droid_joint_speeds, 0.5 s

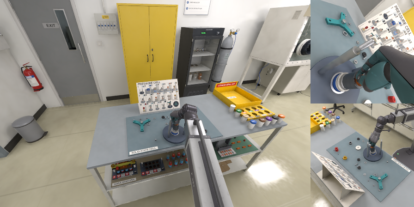R joints -1 97 75 17 -62 -44, 700 64 131, 12 -14 -98, 78 63 0, 0, tips 17 45 120, 17 55 121, 6 37 84, -8 30 74, -17 31 65. Torso joints 609. Base. Camera 41 176 757, 82 4 -57, 5 -100 0

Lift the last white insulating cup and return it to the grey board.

[0.00, 0.06, 0.003, -0.01, -0.05, 0.02, 0.46, 0.001, -0.057, 0.001, -0.003, 0.051, 0.000, 0.000, 0.001, 0.004, 0.000, 0.001, 0.003, -0.003, 0.001, 0.005, 0.000, 0.000, 0.000, 0.000]
